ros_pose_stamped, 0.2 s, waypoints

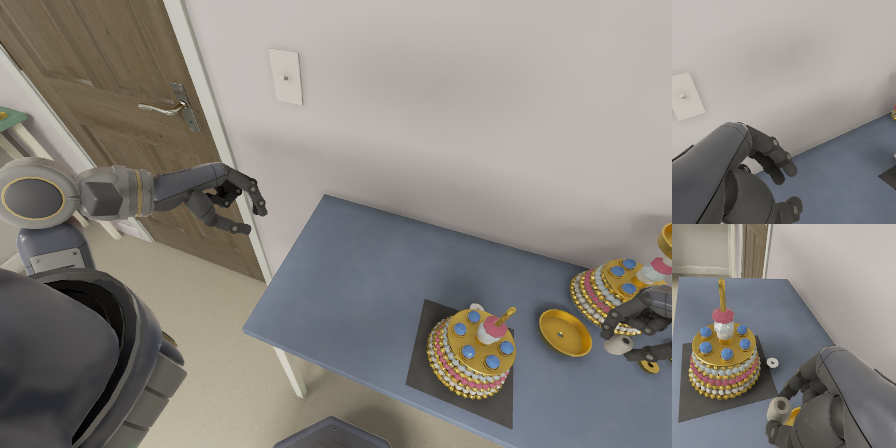R 403 -323 167, -32 25 -92, 63 78 0, 9, tips 15 31 124, 15 64 125, 7 45 63, -10 42 56, -22 42 51. L 342 262 282, 17 -54 -82, -94 17 -30, 19, tips 15 -30 124, 24 -64 125, 6 -64 125, -10 -40 66, -21 -40 59. Base. Camera 104 27 628, 60 23 -76, 36 -93 0
right_pose: {position: {x: 0.4032, y: -0.3227, z: 0.1670}, orientation: {x: -0.326, y: -0.923, z: -0.066, w: 0.194}}
right_gripper: {position: 0.0090}
right_thumb: {thumb_x: 0.0152, thumb_y: 0.0306, thumb_z: 0.1239}
right_index: {index_x: 0.0151, index_y: 0.0644, index_z: 0.1247}
right_middle: {middle_x: 0.0067, middle_y: 0.0448, middle_z: 0.0627}
right_ring: {ring_x: -0.0100, ring_y: 0.0424, ring_z: 0.0559}
right_little: {little_x: -0.0220, little_y: 0.0417, little_z: 0.0509}
left_pose: {position: {x: 0.3417, y: 0.2616, z: 0.2824}, orientation: {x: 0.582, y: -0.757, z: 0.279, w: 0.102}}
left_gripper: {position: 0.0194}
left_thumb: {thumb_x: 0.0151, thumb_y: -0.0296, thumb_z: 0.1239}
left_index: {index_x: 0.0242, index_y: -0.0638, index_z: 0.1253}
left_middle: {middle_x: 0.0059, middle_y: -0.0642, middle_z: 0.1250}
left_ring: {ring_x: -0.0097, ring_y: -0.0403, ring_z: 0.0658}
left_little: {little_x: -0.0209, little_y: -0.0395, little_z: 0.0591}
base: {forward: 0.0000, left: 0.0000, turn_left: 0.000}

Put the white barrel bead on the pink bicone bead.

right_pose: {position: {x: 0.3941, y: -0.2783, z: 0.1937}, orientation: {x: -0.268, y: -0.941, z: -0.056, w: 0.200}}
right_gripper: {position: 0.0000}
right_thumb: {thumb_x: 0.0163, thumb_y: 0.0457, thumb_z: 0.1192}
right_index: {index_x: 0.0175, index_y: 0.0487, index_z: 0.1198}
right_middle: {middle_x: 0.0067, middle_y: 0.0448, middle_z: 0.0626}
right_ring: {ring_x: -0.0105, ring_y: 0.0419, ring_z: 0.0564}
right_little: {little_x: -0.0216, little_y: 0.0417, little_z: 0.0507}
left_pose: {position: {x: 0.3417, y: 0.2615, z: 0.2827}, orientation: {x: 0.582, y: -0.757, z: 0.279, w: 0.102}}
left_gripper: {position: 0.0195}
left_index: {index_x: 0.0242, index_y: -0.0642, index_z: 0.1254}
left_ring: {ring_x: -0.0097, ring_y: -0.0403, ring_z: 0.0659}
left_little: {little_x: -0.0215, little_y: -0.0395, little_z: 0.0585}
base: {forward: 0.0001, left: 0.0000, turn_left: 0.000}
